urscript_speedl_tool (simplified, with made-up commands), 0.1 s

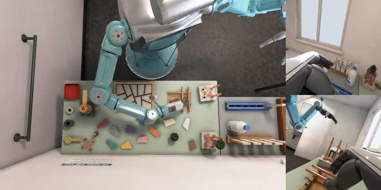R 209 1059 90, 45 79 42, 87 -49 0, 22, tips 15 28 125, 21 65 126, 4 65 126. L 569 804 273, -51 62 -60, -70 11 71, 96, tips 15 12 123, 21 -106 124, 4 -106 125. Base. Camera 1111, -1 99 11, 100 1 0

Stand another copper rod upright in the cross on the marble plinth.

right: speedl(in_tool([-0.003, 0.006, 0.085, -0.06, -0.06, -0.08]), a=5)
right: rq_move(215)
right: set_thumb([-0.010, -0.035, 0.000])
right: set_index([0.000, 0.000, 0.000])
right: set_middle([0.000, 0.000, 0.000])
left: speedl(in_tool([0.000, 0.000, 0.000, 0.00, 0.00, 0.00]), a=5)
left: rq_move(0)
left: set_thumb([0.000, 0.000, 0.000])
left: set_index([0.000, 0.000, 0.000])
left: set_middle([0.000, 0.000, 0.000])
set_base([0.000, 0.000, 0.00])
